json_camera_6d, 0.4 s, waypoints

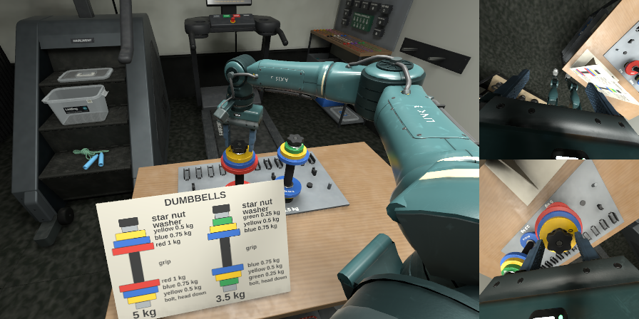R 0 -43 676, -2 78 63, -95 -21 24, 60. L -451 -16 276, 0 78 63, 81 -37 46, 110. Base. Head -36 39. Camera 656, 0 -78 -63
{"right": {"position": [0.000, -0.043, 0.676], "rotation": [-0.316, 0.594, -0.740, -0.949, -0.211, 0.235], "gripper": 0.060}, "left": {"position": [-0.451, -0.016, 0.276], "rotation": [-0.591, -0.505, 0.629, 0.807, -0.370, 0.461], "gripper": 0.110}, "base": [0.000, 0.000, 0.000], "head": [-0.633, 0.677]}

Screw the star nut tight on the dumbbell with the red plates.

{"right": {"position": [0.000, -0.043, 0.676], "rotation": [-0.315, 0.595, -0.740, -0.949, -0.211, 0.235], "gripper": 0.020}, "left": {"position": [-0.451, -0.016, 0.276], "rotation": [-0.591, -0.505, 0.629, 0.807, -0.370, 0.461], "gripper": 0.110}, "base": [0.000, 0.000, 0.000], "head": [-0.633, 0.677]}
